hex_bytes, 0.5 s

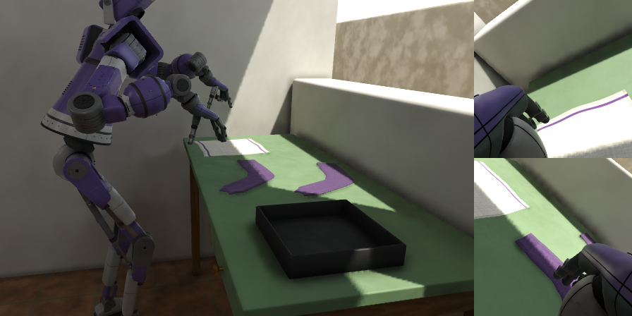R -106 291 1268, 0 100 0, 86 0 52, 96, tips 15 -12 123, 21 106 124, 4 106 125, -13 107 122. L -76 231 1686, 0 100 0, -86 0 -52, 72, tips 15 12 123, 15 -106 124, 6 -44 74, -10 -40 66. Base. Camera 1230, 0 27 96, 100 -1 0

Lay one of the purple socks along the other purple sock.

800800800800800800000800800800800800800800800800800800800800800800800800800413800800800800800800800800800800800800A1B4324E4
